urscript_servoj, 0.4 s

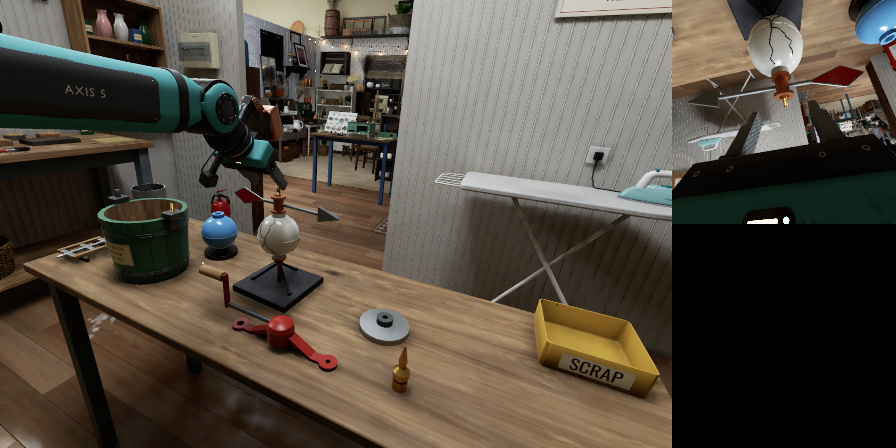R joints -25 -21 116 0 38 0, 553 232 294, 66 31 -69, -42 91 0, 65. Camera 206 -389 471, 62 69 -36, 76 -65 5
servoj([-0.4416, -0.3642, 2.0239, -0.0042, 0.6659, 0.0062])
rq_move(104)

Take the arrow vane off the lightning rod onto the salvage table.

servoj([-0.4434, -0.3046, 2.0368, -0.0064, 0.5936, 0.0095])
